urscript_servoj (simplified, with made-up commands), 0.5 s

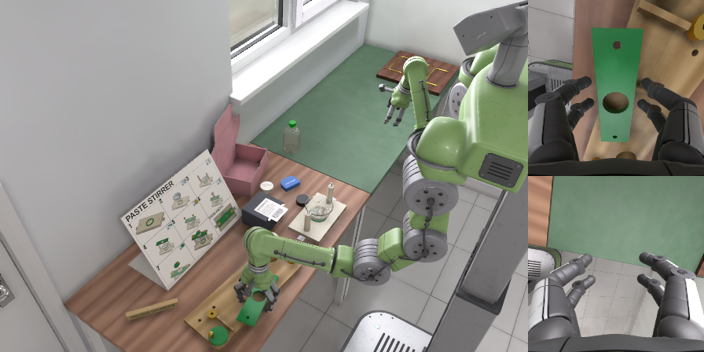R joints 45 -12 51 95 62 -150 89, 386 -500 269, 24 -24 -94, 27 -91 30, 66, tips 19 -41 147, 18 41 147, -18 41 147, -18 -41 146. L joints 21 -9 34 72 136 117 -50, 438 359 43, 0 9 -100, 98 19 1, 70, tips 18 43 147, 18 -43 147, -18 -42 146, -18 43 146. Torso joints 789. Base. Camera -28 1017 1275, 41 -62 -67, -83 -56 0
right: servoj([0.7844, -0.2133, 0.8852, 1.6613, 1.0869, -2.6221, 1.5572])
right: rq_move(121)
right: set_thumb([0.019, -0.041, 0.147])
right: set_index([0.018, 0.041, 0.147])
right: set_middle([-0.018, 0.041, 0.147])
right: set_ring([-0.018, -0.041, 0.146])
left: servoj([0.3731, -0.1624, 0.6013, 1.2558, 2.3708, 2.0479, -0.8769])
left: rq_move(114)
left: set_thumb([0.018, 0.043, 0.147])
left: set_index([0.018, -0.043, 0.147])
left: set_middle([-0.018, -0.042, 0.146])
left: set_ring([-0.018, 0.043, 0.146])
set_torso([0.789])
set_base([0.000, 0.000, 0.0000])

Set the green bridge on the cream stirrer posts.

right: set_thumb([0.019, -0.041, 0.146])
right: set_middle([-0.018, 0.042, 0.147])
left: servoj([0.3741, -0.1570, 0.5824, 1.2519, 2.3895, 2.0144, -0.8580])
left: rq_move(115)
left: set_thumb([0.018, 0.041, 0.147])
left: set_index([0.018, -0.042, 0.147])
left: set_middle([-0.018, -0.041, 0.147])
left: set_ring([-0.018, 0.042, 0.146])
set_base([0.000, 0.000, 0.0002])
